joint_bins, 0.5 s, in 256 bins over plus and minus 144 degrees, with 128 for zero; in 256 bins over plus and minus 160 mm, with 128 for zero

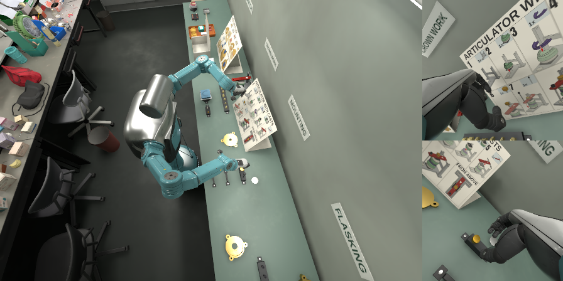R joints -32 139 34 103 97 -33 38, 584 -238 132, -1 0 -100, 96 30 -1, 39, tips 15 20 124, 24 74 125, 6 74 125. L joints 109 45 -83 105 60 -103 88, 572 262 173, 0 1 -100, -81 -58 -1, 24, tips 16 -20 106, 16 -74 107, 6 -43 74. Torso joints 228. Base. Camera 471 -572 1168, -6 44 -90, 100 7 -3

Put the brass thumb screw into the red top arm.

117 130 135 125 115 125 142 103 128 128 128 128 128 128 128 128 128 128 128 128 128 128 128 128 64 128 128 128 128 128 128 128 128 128 127 128 128 128
